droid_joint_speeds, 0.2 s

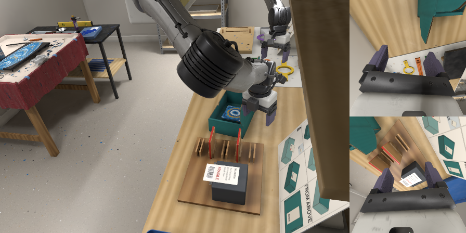R joints 69 52 -114 119 57 -57 15, 361 -228 1091, 2 9 -100, 89 -46 -3, 74. L joints 60 48 -97 112 62 -65 -45, 396 195 1092, -2 -12 -99, -92 40 -3, 84. Torso joints 749. Base. Camera 385 -992 1688, -31 73 -61, 95 30 -12

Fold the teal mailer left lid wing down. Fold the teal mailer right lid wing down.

[-0.14, -0.21, -0.14, 0.48, -0.58, -0.01, 0.11, 0.62, -0.42, 0.37, 0.10, 0.33, -0.23, 0.37, 0.88, 0.53, 0.001, 0.000, 0.000, 0.00]
